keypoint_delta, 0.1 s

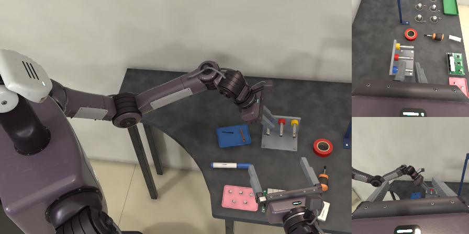R 141 837 482, -17 7 98, 98 9 16, 110. L 186 1106 808, 59 80 -11, -20 1 -98, 22. Camera 2042, -8 79 61, 99 11 0

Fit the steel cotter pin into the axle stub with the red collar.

R500500500500501500500500500 L480468504499500499500500499
